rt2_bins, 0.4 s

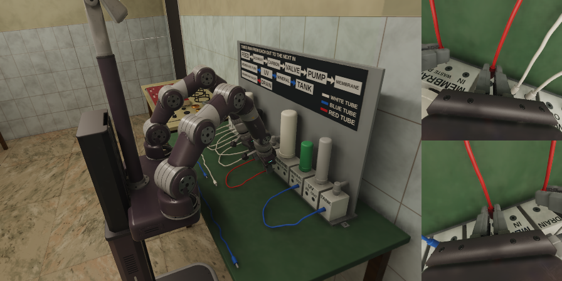R 518 32 61, 28 21 -94, 2 97 22, 13. L 518 148 63, 29 -21 -93, -3 97 -23, 13. Base. Camera -20 -866 759, 26 85 -46, 94 -33 -9

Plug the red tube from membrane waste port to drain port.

0 129 129 126 128 129 131 255 130 128 126 128 128 126 255 128 128 128
